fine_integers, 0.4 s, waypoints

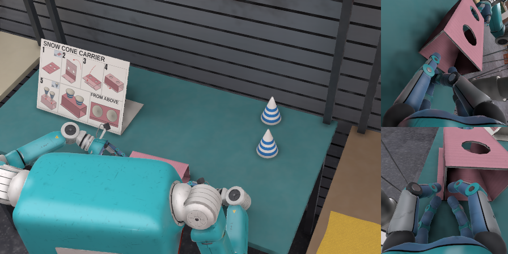R 287 -165 38, 22 92 -31, 69 -38 -62, 19, tips 0 -16 122, 16 0 123, 0 16 123, -16 0 123. L 401 83 58, -17 -89 -43, -8 -42 90, 0, tips 0 -20 110, 18 0 131, 0 -24 131, -18 0 131. Base. Camera -785 -452 1536, 67 15 -72, 15 -99 -7
28670,-16541,3794,-18633,-5960,-7383,1884,0,-1596,12249,1630,0,12273,0,1628,12266,-1648,0,12265,40074,8341,5831,20053,-1956,-1191,0,0,-1954,10972,1783,0,13090,0,-2399,13103,-1805,0,13085,0,0,0

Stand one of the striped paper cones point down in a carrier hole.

27830,-19868,10230,-18626,-5965,-7376,1943,0,-1629,12263,1663,0,12304,0,1600,12289,-1649,0,12277,40557,10912,11849,19270,-1194,-1377,0,0,-2145,10879,1854,0,13051,0,-2618,13207,-1815,0,13055,1,0,0
